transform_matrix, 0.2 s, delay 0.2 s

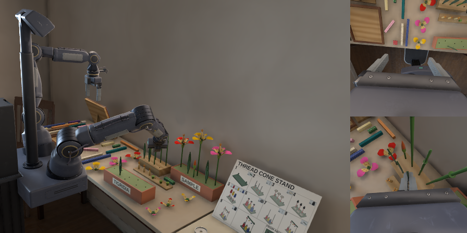R 640 -120 141, 37 56 -74, 83 -55 0, 2. L 404 189 425, 0 0 -100, 0 -100 0, 110. Base. Camera -552 -1445 925, 68 67 -30, 72 -69 8
right matrix: 0.410 0.833 0.372 0.640 0.616 -0.554 0.561 -0.120 0.673 -0.001 -0.740 0.141; gripper: 0.002
left matrix: 1.000 0.000 -0.002 0.404 0.000 -1.000 0.000 0.189 -0.002 0.000 -1.000 0.425; gripper: 0.110
base: 0.000 0.000 0.000

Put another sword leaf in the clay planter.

right matrix: 0.325 0.899 0.294 0.595 0.666 -0.438 0.603 -0.151 0.671 0.000 -0.741 0.185; gripper: 0.000
left matrix: 1.000 0.000 -0.001 0.404 0.000 -1.000 0.000 0.188 -0.001 0.000 -1.000 0.425
